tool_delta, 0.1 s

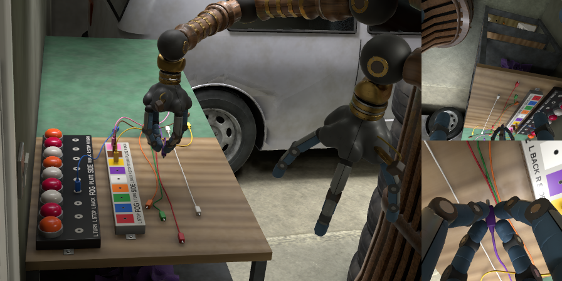R -57 771 1629, -1 100 -10, -59 7 81, 17, tips 0 -18 179, 18 0 179, 1 19 180, -20 -2 180. L 286 563 1051, -9 98 19, -35 15 -93, 195, tips 0 110 179, 110 0 179, 0 -110 179, -110 0 179. Base. Camera 885, 4 42 91, 100 -10 0

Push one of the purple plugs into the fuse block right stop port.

R535513488487488499485t500500500i500500501m496494497r506505497 L500500500500500500500 B500500500
